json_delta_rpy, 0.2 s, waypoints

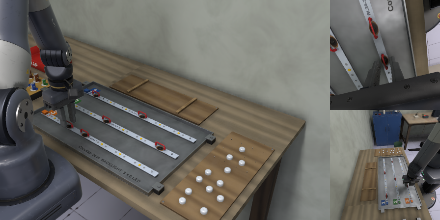R 330 164 26, 0 0 -100, -100 1 0, 24. Base. Camera -195 -599 640, 67 50 -55, 60 -80 1

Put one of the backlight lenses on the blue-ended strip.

{"arm": {"position": {"x": 3.6, "y": -6.7, "z": 11.3}, "rotation": {"roll": 0.0, "pitch": -0.4, "yaw": -0.1}}, "base": {"forward": 0.1, "left": -0.2, "turn_left": 0.0}}
